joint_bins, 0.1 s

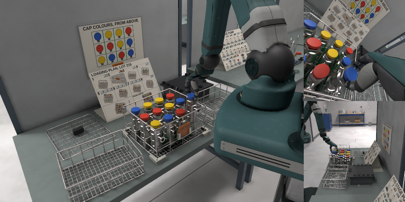R joints 42 31 140 -28 -4, 377 -265 959, -2 -3 -100, 78 -62 0, 37, tips 15 20 124, 25 73 125, 6 71 125. Torso joints 757. Base. Camera 14 636 1443, 49 -74 -46, -85 -53 -6

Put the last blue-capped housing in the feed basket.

128 119 130 136 128 60 128 128 128 128 128 128 128 128 128 128 128 128 128
